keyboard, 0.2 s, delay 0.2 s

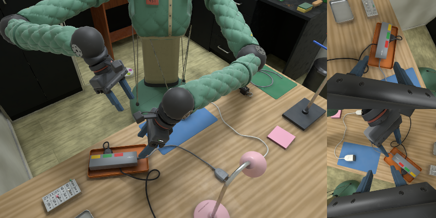R -125 548 533, 41 88 -23, -48 0 -88, 50. L -71 645 435, -52 85 -6, -10 0 99, 70. Camera 749, 0 74 67, 100 0 0

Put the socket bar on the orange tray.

L> d2 r4
